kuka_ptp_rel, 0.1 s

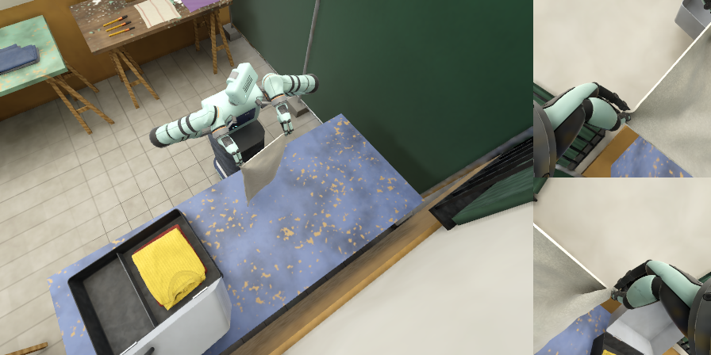R joints 158 80 -92 99 -124 99 -156, 508 -230 531, 42 -3 -91, 91 -6 42, 0, tips 15 36 103, 18 50 106, 5 45 104. L joints 138 49 -57 89 111 -118 101, 502 12 531, 42 -6 -91, -90 14 -42, 0, tips 13 -39 102, 18 -48 105, 2 -43 102. Torso joints 167. Base. Camera 949 -406 1397, -34 24 -91, 57 82 1

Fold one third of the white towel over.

R: PTP_REL {A1 -0.09, A2 0.33, A3 0.01, A4 0.05, A5 0.08, A6 -0.14, A7 -0.13}
L: PTP_REL {A1 0.15, A2 -0.41, A3 -0.13, A4 -0.32, A5 -0.09, A6 -0.04, A7 0.03}
